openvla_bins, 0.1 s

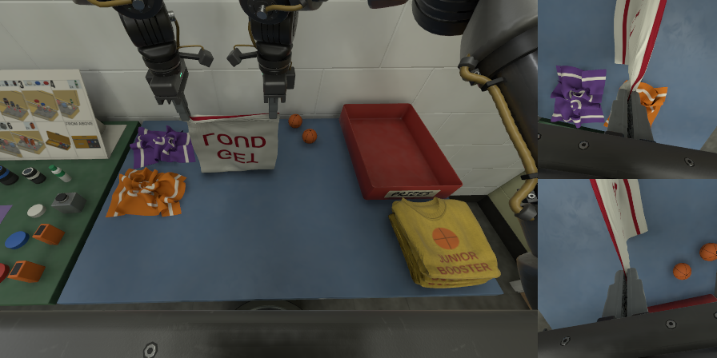R 10 -170 562, 0 54 84, -3 -84 54, 3. L -213 -165 558, 0 54 84, 3 84 -54, 3. Base. Head 0 54. Camera 1429, 0 -58 -81

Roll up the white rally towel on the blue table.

128 139 130 121 129 128 4 128 139 130 121 128 128 11 128 128 128 128 128
